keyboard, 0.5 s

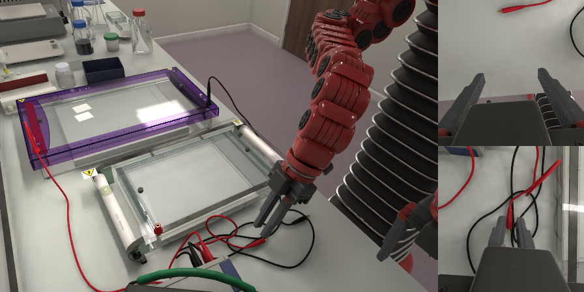R 113 533 403, -35 92 -18, -46 0 89, 15. L 303 440 250, 0 100 0, -52 0 86, 80. Camera 589, 3 63 77, 100 -5 0

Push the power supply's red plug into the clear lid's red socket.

R> d1 f22 s3 i1 q3 l1
